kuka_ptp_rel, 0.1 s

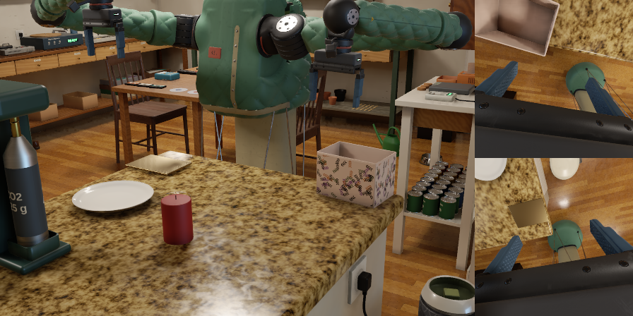R joints 103 27 -82 98 -77 102 -107, 740 6 334, 0 0 -100, 0 -100 0, 110. L joints 50 95 -39 115 100 -96 21, 553 626 225, 2 -5 -100, -2 -100 5, 110. Torso joints 691. Camera 1833 1196 533, -78 -54 -32, -56 83 -3

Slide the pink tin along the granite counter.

L: PTP_REL {A1 0.67, A2 -0.88, A3 -0.85, A4 -0.65, A5 -0.95, A6 -0.61, A7 -0.96}
